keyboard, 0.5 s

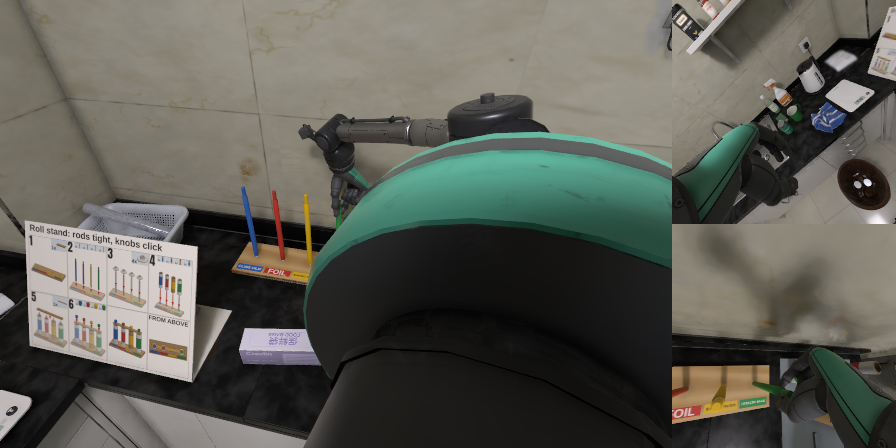R 10 487 672, -24 94 -23, 68 33 66, 2, tips 12 35 124, 16 59 125, 7 45 63, -10 43 56, -22 42 51. L -479 254 -180, 1 100 -1, 95 -1 -32, 30, tips 15 -24 125, 24 -69 126, 6 -69 126, -10 -41 66, -21 -39 59. Base. Head -63 38. Camera 1507, 0 62 78, 100 0 0

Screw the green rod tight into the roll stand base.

R> e4 x2 thumb 2 0 0 L> x1
